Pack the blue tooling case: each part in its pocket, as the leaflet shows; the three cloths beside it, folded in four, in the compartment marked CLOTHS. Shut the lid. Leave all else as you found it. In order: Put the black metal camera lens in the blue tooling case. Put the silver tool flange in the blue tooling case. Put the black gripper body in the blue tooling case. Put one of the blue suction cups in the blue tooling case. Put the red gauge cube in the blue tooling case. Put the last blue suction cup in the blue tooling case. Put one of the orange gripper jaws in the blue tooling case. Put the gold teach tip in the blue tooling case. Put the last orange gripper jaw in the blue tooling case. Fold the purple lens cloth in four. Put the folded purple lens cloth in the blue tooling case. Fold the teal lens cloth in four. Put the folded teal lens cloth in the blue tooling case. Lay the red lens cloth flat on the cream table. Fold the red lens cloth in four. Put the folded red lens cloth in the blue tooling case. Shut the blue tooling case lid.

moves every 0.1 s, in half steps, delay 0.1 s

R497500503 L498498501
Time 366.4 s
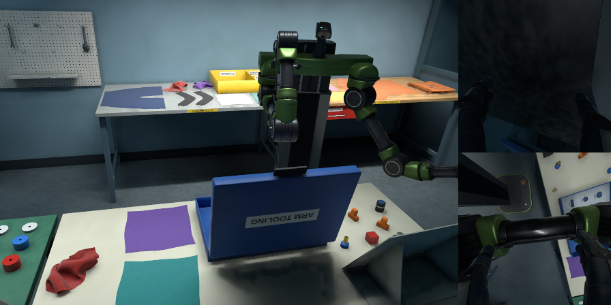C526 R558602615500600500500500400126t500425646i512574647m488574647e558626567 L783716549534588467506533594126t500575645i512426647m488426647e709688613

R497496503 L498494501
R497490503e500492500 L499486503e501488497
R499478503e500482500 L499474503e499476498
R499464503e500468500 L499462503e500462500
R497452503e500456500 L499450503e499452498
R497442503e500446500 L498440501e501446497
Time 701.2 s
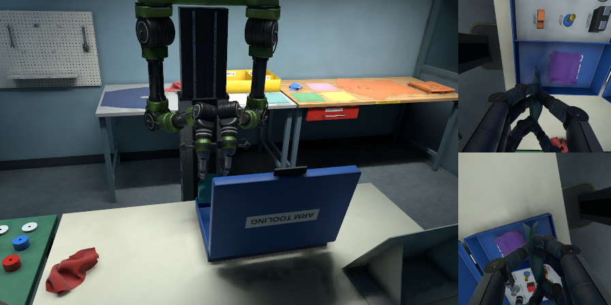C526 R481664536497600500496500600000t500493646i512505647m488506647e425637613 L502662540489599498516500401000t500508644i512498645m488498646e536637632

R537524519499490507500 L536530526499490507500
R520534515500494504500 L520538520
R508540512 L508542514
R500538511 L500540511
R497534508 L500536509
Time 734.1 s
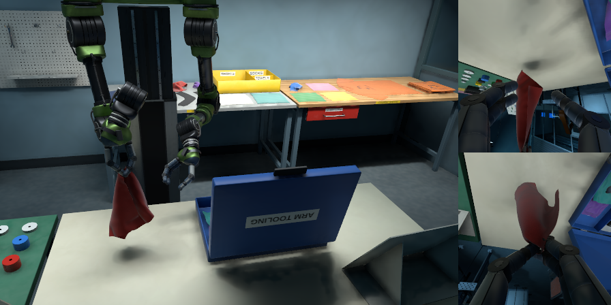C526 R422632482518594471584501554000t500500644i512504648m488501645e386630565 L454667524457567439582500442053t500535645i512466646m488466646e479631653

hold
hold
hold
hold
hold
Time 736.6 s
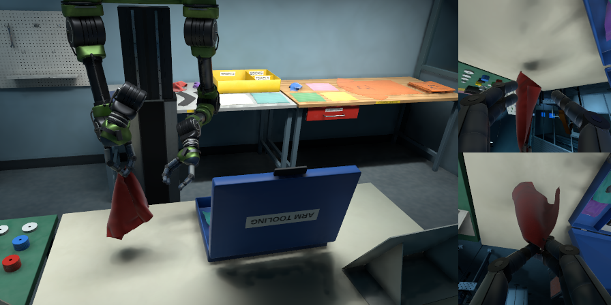C526 R422632482518594471584500554000t500500644i512504648m488501645e386630565 L454667524457567439582500442053t500535645i512466646m488466646e479631653

hold
hold
hold
hold
hold
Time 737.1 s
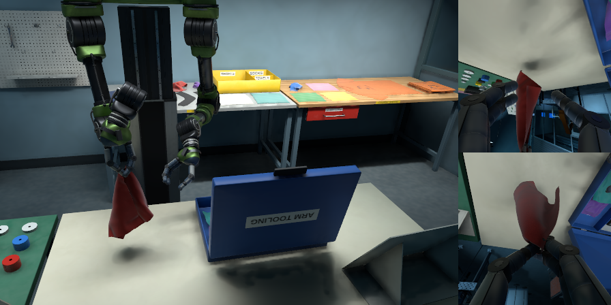C526 R422632482518594471584500554000t500500644i512504648m488501645e386630565 L454667524457567439582500442053t500535645i512466646m488466646e479631653

hold
hold
hold
hold
hold
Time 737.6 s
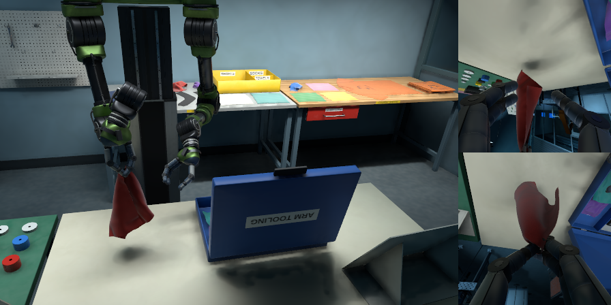C526 R422632482518594471584500554000t500500644i512504648m488501645e386630565 L454667524457567439582500442053t500535645i512466646m488466646e479631653

hold
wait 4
L493500499500496500500
L486500493498492501500
L476500485496486502500
L469500479495478502500
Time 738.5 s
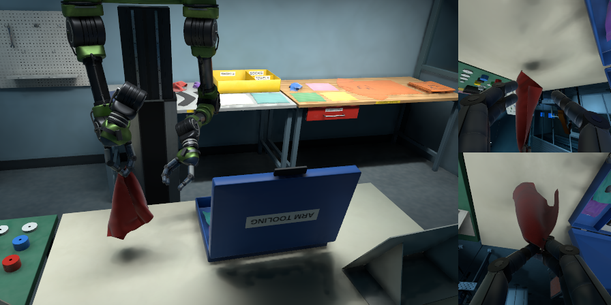C526 R422632482518594471584500554000t500500644i512504648m488501645e386630565 L453667523458567438583500444053t500535645i512466646m488466646e480631652

L462498473493472503500
L458496469491470504500
L457498467491468504500
L456498465491468504500
L457500467491472504500
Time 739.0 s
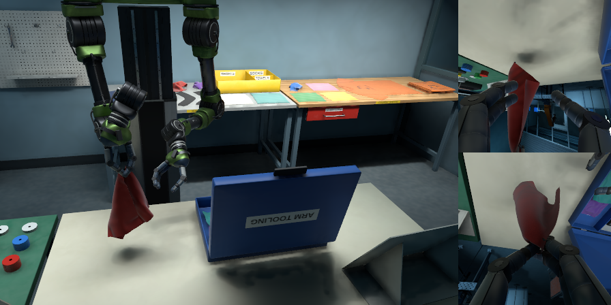C526 R422632482518594471584500554000t500500644i512504648m488501645e386630565 L446667517469562428592500460053t500536645i512466646m488466646e484634642

L461502467492476501500
L468508468495482502500
L477512469496486502500
L486510478
hold
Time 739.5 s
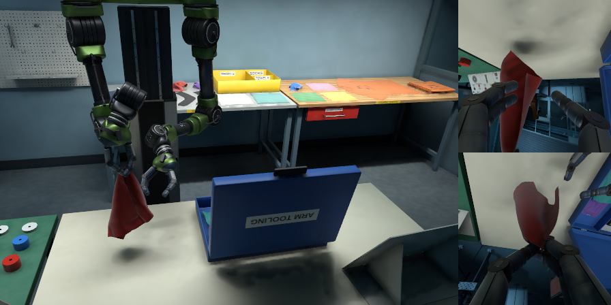C526 R421632482518594471584500554000t500500644i512504648m488501645e386630565 L438668509481558420597500477053t500536645i512466646m488466646e480636630

hold
hold
hold
hold
L498504495t500496500i500504500m500504500
L496510486t500496499i500503500m500503500
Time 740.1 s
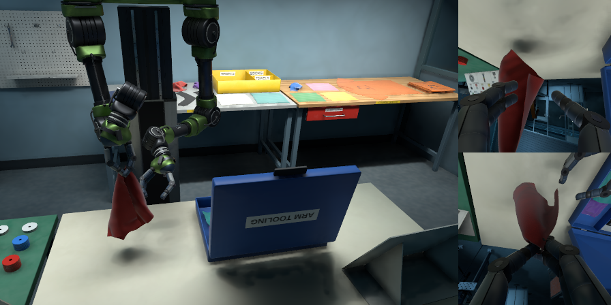C526 R422632482519594471584500554000t500500644i512504648m488501645e386630565 L438668508482557420598500478053t500536645i512466646m488466646e479637628

R499498503 L493516479t500485496i500511498m500511498
L491518475t500497500i500502500m500502500
L490518474t500488497i500510498m500510498
L491518475t500505502i500497501m500497501
L490518474i500497501
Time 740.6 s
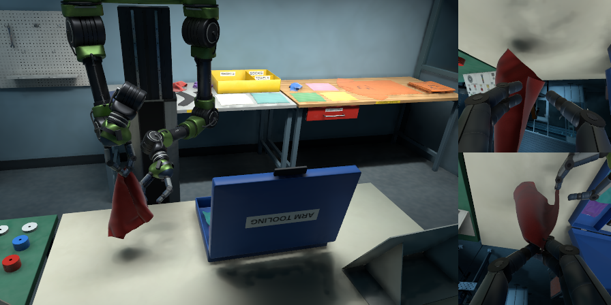C526 R421632482519594471584500554000t500500644i512504648m488501645e386630565 L436672503482557420598500478035t500525644i512473646m488474646e476637624

L491518475
L491518475
L493514479
L494510487t500501500
hold
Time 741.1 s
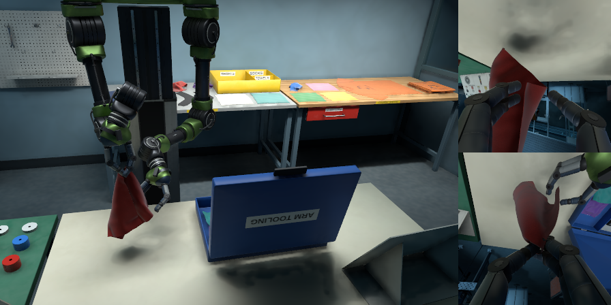C526 R421632482519594471584500554000t500500644i512504648m488501645e386630565 L435676498482557420598500478043t500530645i512471646m488471646e473637619

hold
hold
hold
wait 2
Lt500495500i500505500m500505500
hold
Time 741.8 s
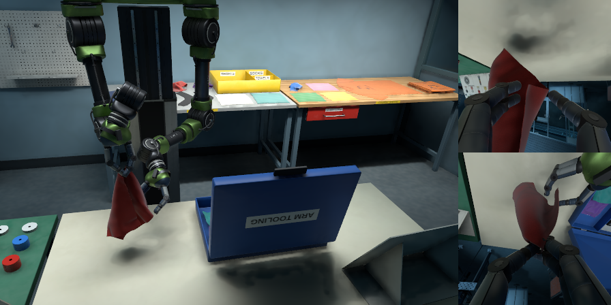C526 R421632482519594471584500554000t500500644i512504648m488501645e386630565 L434676497482557420598500478043t500531645i512471646m488470646e472637618

Lt500495500i500505500m500505500
Lt500495500i500505500m500505500
Lt500495500i500505500m500505500
Lt500495500i500505500m500505500
Lt500495500i500505500m500505500
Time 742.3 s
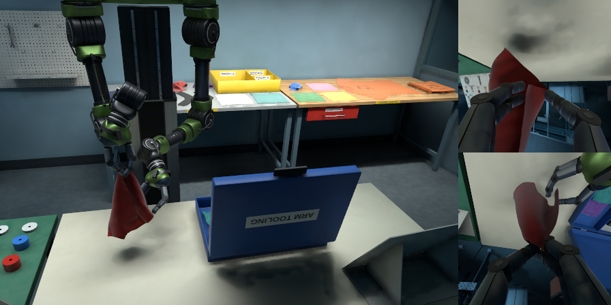C526 R421632482519594471584500554000t500500644i512504648m488501645e386630565 L434676497482557420598500478028t500523645i512478646m488478646e472637618

Lt500495500i500505500m500505500
Lt500495500i500505500m500505500
Lt500495500i500505500m500505500
Lt500495500i500505500m500505500
Lt500495500i500505500m500505500
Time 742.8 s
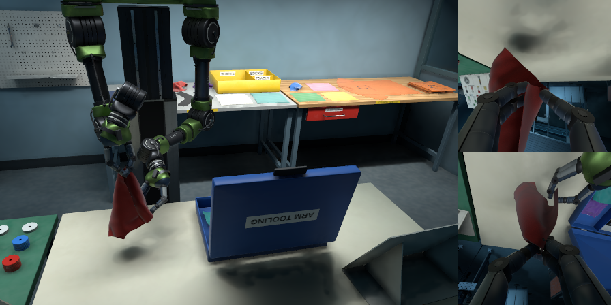C526 R421632482519594471584500554000t500500644i512504648m488501645e386630565 L434676497482557420598500478014t500516645i512485647m488485647e472637618

Lt500495500i500505500m500505500
Lt500495500i500505500m500505500
Lt500495500i500505500m500505500
Lt500495500i500505500m500505500
Lt500495500i500505500m500505500
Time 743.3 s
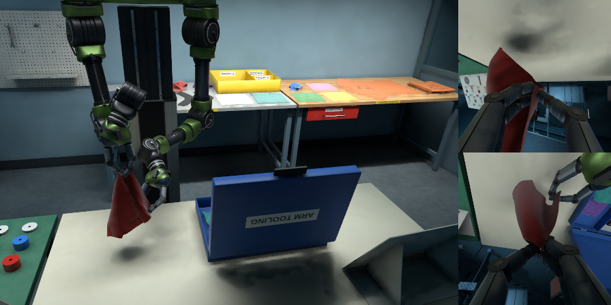C526 R421632482519594471584500554000t500500644i512504648m488501645e386630565 L434676497482557420598500478000t500508645i512492647m488492647e472637618

Lt500495500i500505500m500506500
Lt500496499m500504499
Lt500488494i500510495m500510495
Lt500476486i500519490m500519490
Lt500468477i500526484m500527484
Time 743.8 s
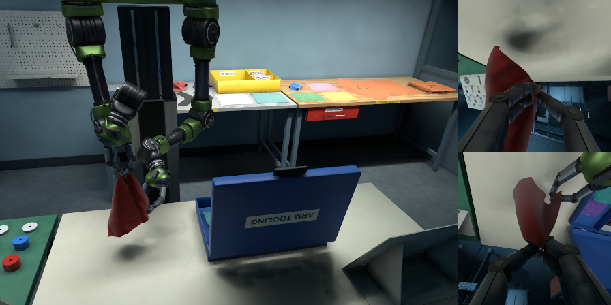C526 R421632482519594471584500554000t500500644i512504648m488501645e386630565 L434676497482557420598500478000t500505646i512496647m488495647e472637618

Lt500469479m500526485
Lt500471480
L501500502i500525486
hold
hold
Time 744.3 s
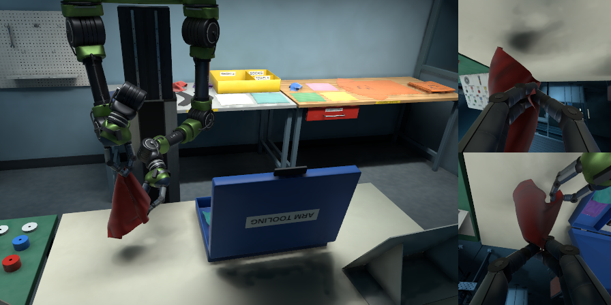C526 R421632482519594471584500554000t500500644i512504648m488501645e386630565 L434676497482558420598500478000t500503644i512496647m488497646e472637618

hold
hold
hold
hold
hold
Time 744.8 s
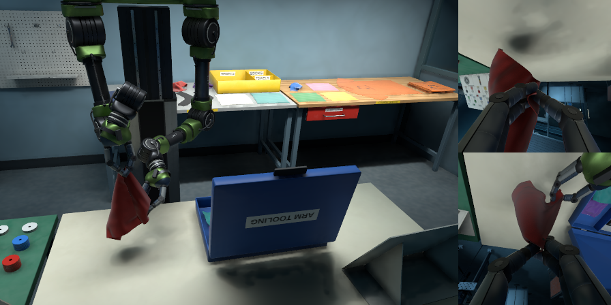C526 R421632482519594471584500554000t500500644i512504648m488501645e386630565 L434676497482557420598500478000t500503644i512496647m488497646e472637619

hold
hold
hold
hold
hold
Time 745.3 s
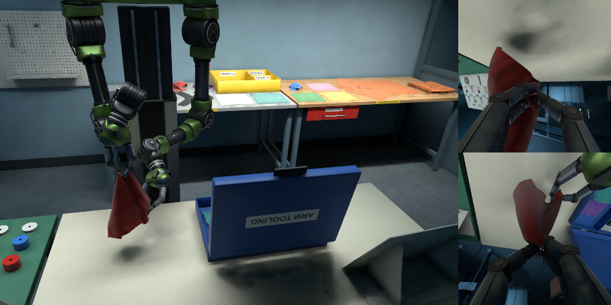C526 R421632482519594471584500554000t500500644i512504648m488501645e386630565 L434676497482557420598500478000t500503644i512496647m488497646e472637619

hold
hold
hold
hold
hold
R497500508 L504496509503502497500
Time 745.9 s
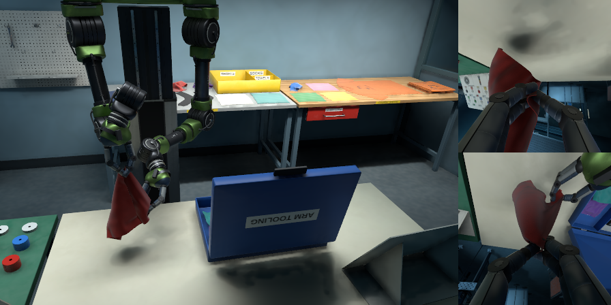C526 R421632482519594471584500554000t500500644i512504648m488501645e386630565 L434676497482557420598500478000t500503644i512496647m488497646e472637619

R495502513 L511494515505506496500
R494502520 L516492521508510492500
R494502525 L520490526511512491500
R493504527 L522486530512514488500
R492506530 L525486531514516487500
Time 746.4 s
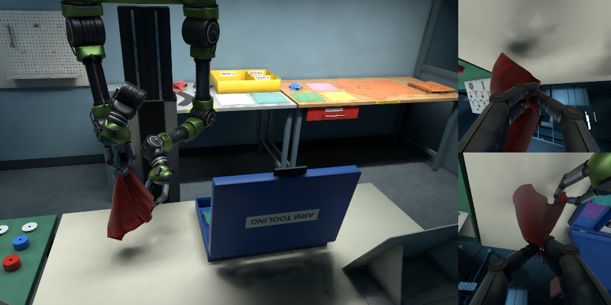C526 R420632485519594471584500554000t500500644i512504648m488501645e385631567 L437675500481562424596497473000t500503644i512496647m488497646e474637621

R490506531 L525482532514518487500
R487506534 L526482534516518486500
R486506537 L527478536518520486500
R487508539 L528476538519520483500
R487510541 L526474539519522483500i500525485m500524486
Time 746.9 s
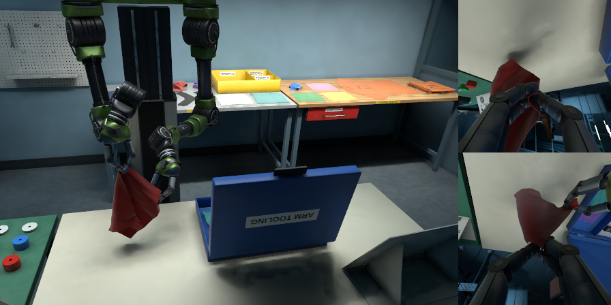C526 R418634491519594471584500554000t500500644i512504648m488501645e382633572 L443672507478573435591492460000t500503644i512496647m488497646e477637628

R486510541499500498500 L527474541520522482500
R486510543 L525472541520524482500
R485512544 L524468540520524482500
R485514544 L522468540521524479500
R485514544 L522468539521524479500
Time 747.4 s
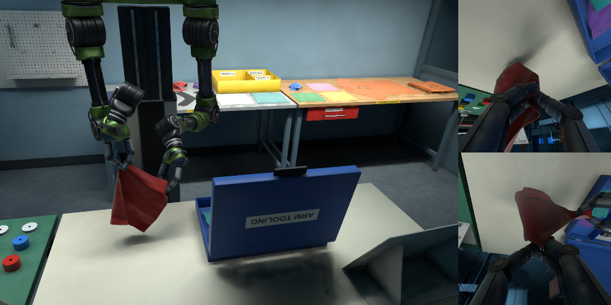C526 R415636500519594470584500554000t500500644i512504648m488501645e377635580 L448666516478584451581488443000t500502644i512497647m488497646e478636632

R485516544 L519468538522526481500
R485516544 L518466536522526481500
R485518544498500501500 L516466537522524481500
R485516544 L512466536522524481500
R485518544 L509468535522524481500t500473482
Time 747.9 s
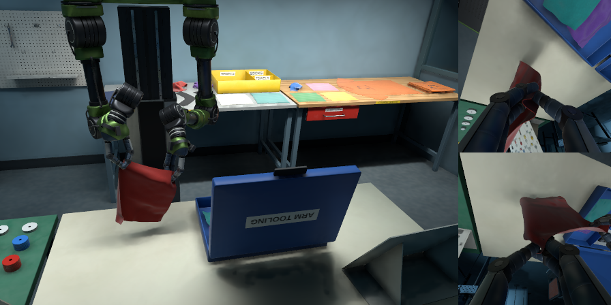C526 R412640509519593470584500554000t500500644i512504648m488501645e371637588 L453660524484593468568487428000t500502644i512497647m488497647e477636632

R486518543499500498500 L508468533522524481500
R486518541 L507470530520522482500
R487518541 L504470529519522483500
R487518539 L501472528519522483500
R488518536 L501472526517520484500
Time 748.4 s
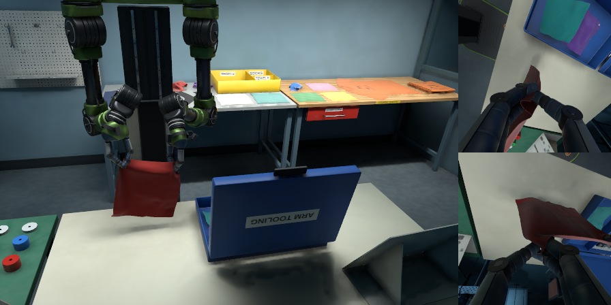C526 R410644517520593469584500554000t500500644i512504648m488501645e363637597 L454653531493599485553491416000t500501643i512497647m488496647e476637628

R489516534 L500472524518518486500
R489516534 L497474523516518486500
R490514531499500498500 L496476520514516487500
R491512528 L495480518513514490500
R494510525 L496482515511512491500
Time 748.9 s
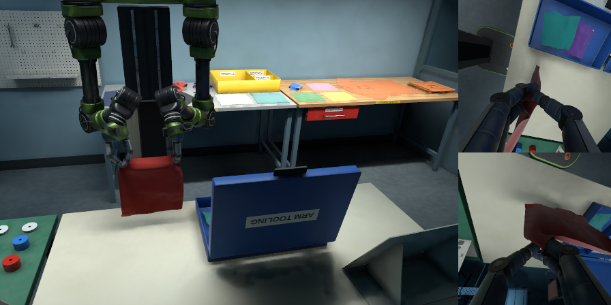C526 R407648524520593469584500554000t500500644i512504648m488501645e357637603 L454648536502600497541496409000t500501643i512497647m488496647e474637623

R494510520 L495484513509510491500
L498490510508508494500
R497504508
hold
L501498502500500500500
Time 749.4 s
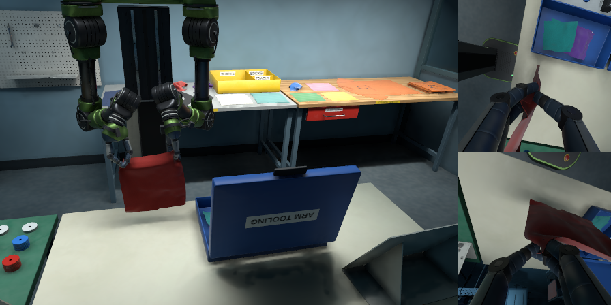C526 R406649527520593469584500554000t500500644i512504648m488501645e353636606 L454646537506600503535500406000t500501643i512498647m488496647e473637619

hold
R499498503498500501500
hold
hold
hold
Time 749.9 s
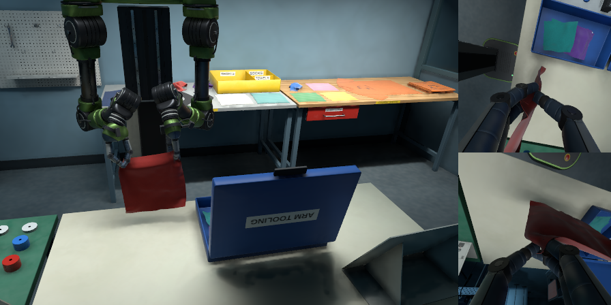C526 R406649527520593468584500554000t500500644i512504648m488501645e353636606 L454646537506600503535500406000t500501644i512498647m488496647e473637619

hold
hold
hold
hold
hold
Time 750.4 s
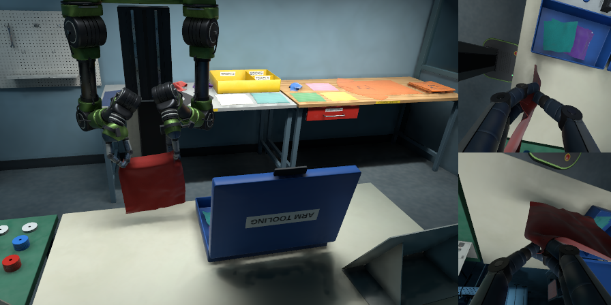C526 R406649527520593468584500554000t500500644i512504648m488501645e353636606 L454646537506600503535500406000t500501644i512498646m488496647e473637619

hold
hold
hold
hold
hold
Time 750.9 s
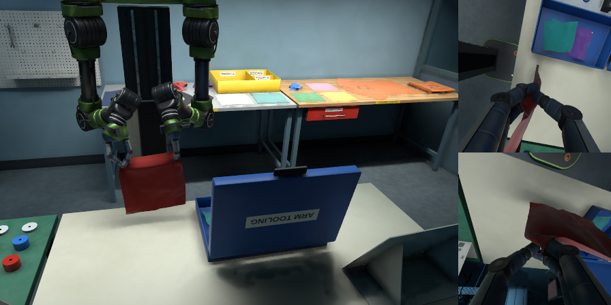C526 R406649527520593468584500554000t500500644i512504648m488501645e353636606 L454646537506600503535500406000t500501644i512498646m488496647e473637619

hold
hold
hold
hold
hold
